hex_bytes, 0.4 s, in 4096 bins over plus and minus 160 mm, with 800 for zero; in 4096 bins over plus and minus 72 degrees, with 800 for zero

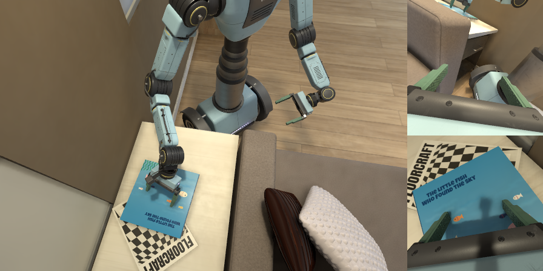R -191 903 176, -31 80 -52, -86 0 52, 110. L 375 928 583, -92 29 -28, -32 -11 94, 110. Camera 1505, -2 90 44, 100 2 0

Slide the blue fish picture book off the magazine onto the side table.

4DD8925E67C87B485C000800800800800800800000
